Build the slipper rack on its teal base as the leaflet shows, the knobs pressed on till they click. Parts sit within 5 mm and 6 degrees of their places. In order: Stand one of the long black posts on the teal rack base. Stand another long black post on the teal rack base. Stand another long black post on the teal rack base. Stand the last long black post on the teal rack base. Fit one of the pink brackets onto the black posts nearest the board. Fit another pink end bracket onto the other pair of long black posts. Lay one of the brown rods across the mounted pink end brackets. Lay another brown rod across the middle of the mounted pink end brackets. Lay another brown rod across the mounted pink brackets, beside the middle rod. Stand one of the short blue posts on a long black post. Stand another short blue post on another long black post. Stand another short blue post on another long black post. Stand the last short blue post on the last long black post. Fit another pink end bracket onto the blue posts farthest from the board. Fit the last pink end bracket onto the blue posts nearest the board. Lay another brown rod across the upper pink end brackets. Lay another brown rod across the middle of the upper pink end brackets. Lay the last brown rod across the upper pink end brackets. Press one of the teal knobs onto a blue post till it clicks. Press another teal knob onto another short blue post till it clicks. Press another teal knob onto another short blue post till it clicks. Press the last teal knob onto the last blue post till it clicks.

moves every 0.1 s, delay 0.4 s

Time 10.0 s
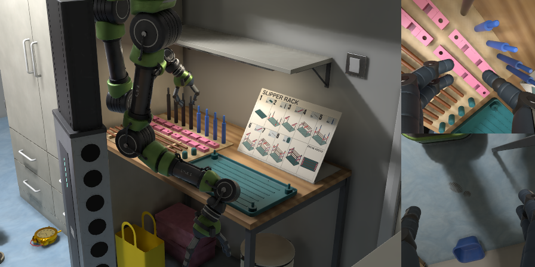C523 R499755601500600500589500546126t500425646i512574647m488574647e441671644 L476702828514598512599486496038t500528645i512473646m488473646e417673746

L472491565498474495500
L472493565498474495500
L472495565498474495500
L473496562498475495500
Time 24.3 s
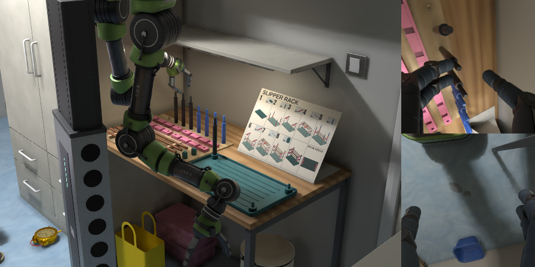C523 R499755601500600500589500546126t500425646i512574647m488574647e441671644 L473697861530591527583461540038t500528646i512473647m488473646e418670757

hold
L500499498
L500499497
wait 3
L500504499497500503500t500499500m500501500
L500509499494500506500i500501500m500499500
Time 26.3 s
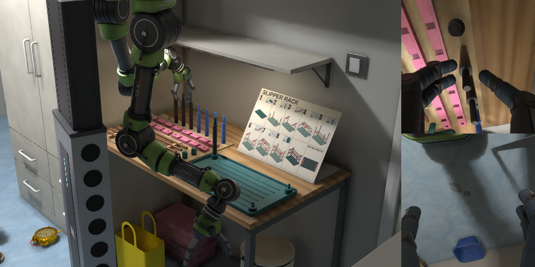C523 R499755601500600500589500546126t500425646i512574647m488574647e441671644 L473713860503600502589497545027t500522645i512478646m488477646e426665771

L500503499t500495500i500505500
L500500499t500495500i500505500m500505500
Lt500495500i500506500m500506500
Lt500501500i500501500
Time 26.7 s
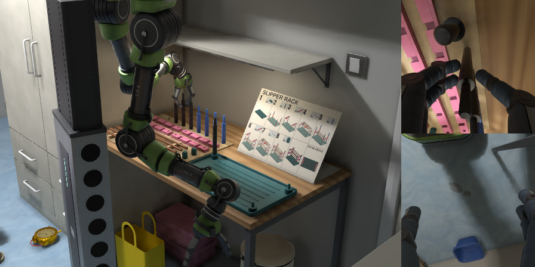C523 R499755601500600500589500546126t500425646i512574647m488574647e441671644 L473719860500600500589500546017t500517645i512483647m488482647e426664772

Lt500497499i500503499m500502499
Lt500490496i500508497m500506497
L499498499t500486494i500510496m500507496
L499490499m500508497
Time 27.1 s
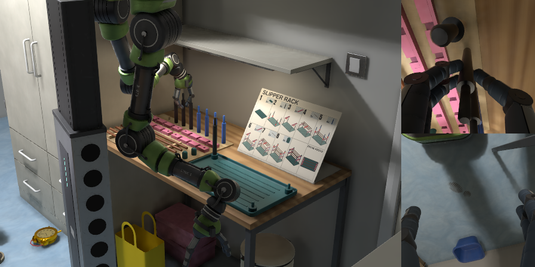C523 R499755601500600500589500546126t500425646i512574647m488574647e441671644 L473720860500600500589500545011t500515646i512486648m488487647e427664772

L498481498500500499500i500510496
L494475491t500489496
L488473482500501498500m500509497
L483472468500503498500
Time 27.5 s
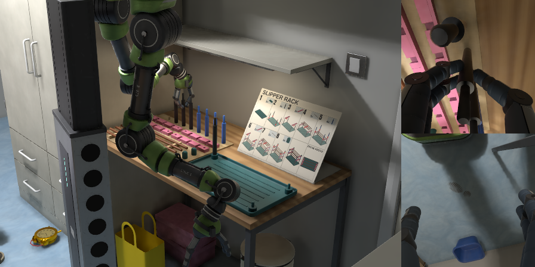C523 R499755601500600500589500546126t500425646i512574647m488574647e441671644 L473719860500600500589500545009t500513645i512487647m488487646e426664772

L480471454499505498500t500488495i500512495m500510496
L483471442499507499500t500486494i500513495m500511496
L489472433499509499500t500485493i500514494m500512495
L498476428499510499500
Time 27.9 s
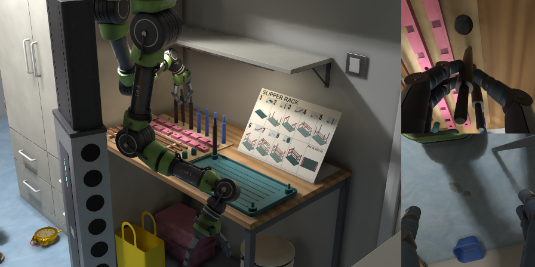C523 R499755601500600500589500546126t500425646i512574647m488574647e441671644 L471712856501600500590499545009t500513645i512487647m488488647e424666768

L506479425499511499500
L514483425499511500500
L520486425499511500500
L525489426499511500500
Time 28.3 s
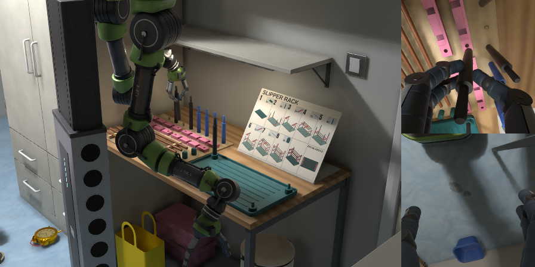C523 R499755601500600500589500546126t500425646i512574647m488574647e441671644 L467703838503600500593497537008t500512645i512487647m488488646e419671754

L529491427499512500500
L531493428499512500500
L533494429499512500500
L535495430499511499500
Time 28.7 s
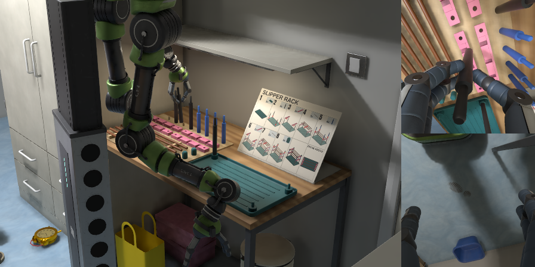C523 R499755601500600500589500546126t500425646i512574647m488574647e441671644 L472699815503600499597497526008t500512645i512487647m488488646e415673740

L537495432500511499500
L539496433500512499500
L540497433500512500500
L542498434499512500500
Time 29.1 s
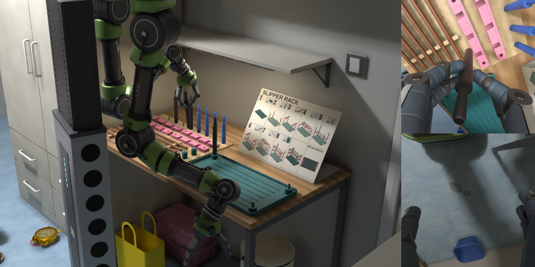C523 R499755601500600500589500546126t500425646i512574647m488574647e441671644 L483697793502600498599498513008t500512645i512487647m488488646e411674732

L543499435499512500500
L545500436500512499500
L546501437500512499500
L548501438500511499500
